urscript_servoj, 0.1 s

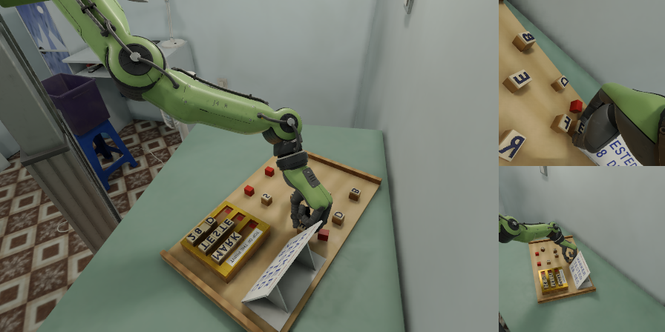R joints 8 40 47 -59 57, 316 -638 856, -36 -7 -93, 30 -95 -4, 8, tips 15 30 124, 15 62 125, 7 44 72, -10 40 63. Torso joints 894. Base. Camera 46 -919 1361, 37 67 -64, 84 -54 -8
servoj([0.1365, 0.7038, 0.8206, -1.0343, 1.0030])
rq_move(234)
set_thumb([0.015, 0.030, 0.124])
set_index([0.015, 0.062, 0.125])
set_middle([0.007, 0.044, 0.072])
set_ring([-0.010, 0.040, 0.063])
set_torso([0.894])
set_base([0.000, 0.000, 0.0000])

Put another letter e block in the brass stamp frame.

servoj([0.0708, 0.7300, 0.9646, -1.1155, 1.0076])
rq_move(255)
set_thumb([0.017, 0.045, 0.120])
set_index([0.017, 0.048, 0.120])
set_middle([0.007, 0.044, 0.069])
set_ring([-0.010, 0.040, 0.060])
